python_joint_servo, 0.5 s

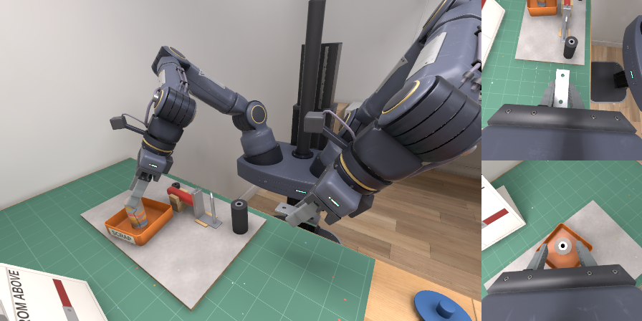R joints 21 43 53 92 -88 77 -87, 587 -221 105, 44 -35 -82, -63 -78 0, 56. L joints 7 30 9 81 11 72 84, 514 143 138, -4 -57 -82, -100 7 0, 25. Torso joints 405. Base. Camera 814 218 396, -76 -47 -45, -51 86 -4
right.servo_j([0.365, 0.753, 0.918, 1.610, -1.537, 1.346, -1.512])
right.gripper.move(0.056)
left.servo_j([0.119, 0.529, 0.156, 1.408, 0.189, 1.253, 1.458])
left.gripper.move(0.025)
torso.move(0.405)
base.move(0.000, 0.000, 0.000)

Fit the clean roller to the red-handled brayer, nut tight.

right.servo_j([0.283, 0.715, 1.028, 1.736, -1.474, 1.378, -1.533])
right.gripper.move(0.060)
left.servo_j([0.119, 0.530, 0.156, 1.409, 0.189, 1.250, 1.456])
left.gripper.move(0.000)
torso.move(0.406)
